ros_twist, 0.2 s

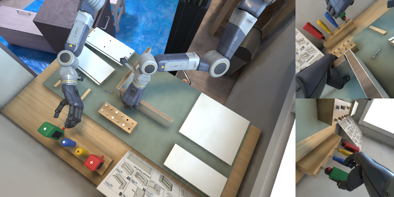R 725 -283 163, 93 -18 -31, 19 98 0, 55, tips 15 12 125, 21 82 125, 4 82 125, -12 82 122, -27 84 109. L 516 -94 65, -5 1 -100, -98 20 5, 9, tips 16 -31 123, 22 -56 125, 6 -56 124, -11 -56 121, -27 -55 109. Base. Camera 762 39 840, -35 -7 -93, -38 92 7

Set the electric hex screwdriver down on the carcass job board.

right_twist: {linear: {x: 0.065, y: -0.018, z: -0.017}, angular: {x: 0.02, y: -0.03, z: -0.05}}
right_gripper: {position: 0.055}
right_thumb: {thumb_x: 0.000, thumb_y: 0.000, thumb_z: 0.000}
right_index: {index_x: 0.000, index_y: 0.000, index_z: 0.000}
right_middle: {middle_x: 0.000, middle_y: 0.000, middle_z: 0.000}
right_ring: {ring_x: 0.000, ring_y: 0.000, ring_z: 0.000}
right_little: {little_x: 0.000, little_y: 0.000, little_z: 0.000}
left_twist: {linear: {x: 0.000, y: 0.000, z: 0.000}, angular: {x: 0.00, y: 0.00, z: 0.00}}
left_gripper: {position: 0.000}
left_thumb: {thumb_x: 0.000, thumb_y: 0.000, thumb_z: 0.000}
left_index: {index_x: 0.000, index_y: 0.000, index_z: 0.000}
left_middle: {middle_x: 0.000, middle_y: 0.000, middle_z: 0.000}
left_ring: {ring_x: -0.002, ring_y: -0.005, ring_z: 0.000}
left_little: {little_x: 0.000, little_y: 0.000, little_z: 0.000}
cmd_vel: {linear: {x: 0.000, y: 0.000}, angular: {z: 0.00}}
